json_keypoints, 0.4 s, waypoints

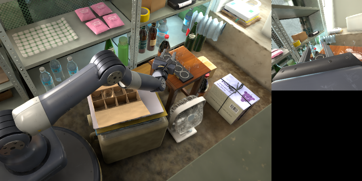R 843 23 549, 88 47 2, 47 -88 1, 44. Base. Camera 149 -454 1298, 42 43 -80, 75 -65 5
{"arm": {"points": [737.5, -33.4, 546.3, 828.3, 51.3, 548.4, 858.4, -5.0, 549.0]}, "base": [0.0, 0.0, 0.000]}

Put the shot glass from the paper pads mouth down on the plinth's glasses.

{"arm": {"points": [743.6, -32.2, 546.2, 835.6, 50.3, 548.4, 863.3, -1.6, 549.0]}, "base": [0.1, 0.0, 0.000]}
